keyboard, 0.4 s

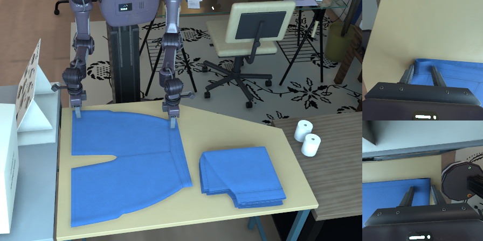R -417 1349 1436, 0 100 -1, -17 1 99, 45. L 19 1348 1388, -1 100 -1, 17 -1 -99, 45. Base. Camera 1363, 3 69 72, 100 -5 0

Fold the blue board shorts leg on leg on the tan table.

R> x6 L> a1 x6
